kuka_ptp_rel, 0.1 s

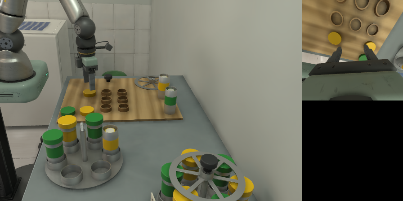R joints -6 16 -35 131 16 37 -62, 372 -161 949, 1 1 -100, 36 -93 0, 70. Torso joints 529. Base. Camera 469 -1188 1414, 14 87 -47, 99 -13 5

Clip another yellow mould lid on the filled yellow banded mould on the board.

PTP_REL {A1 -2.01, A2 0.08, A3 1.01, A4 1.70, A5 0.22, A6 -1.75, A7 2.53}
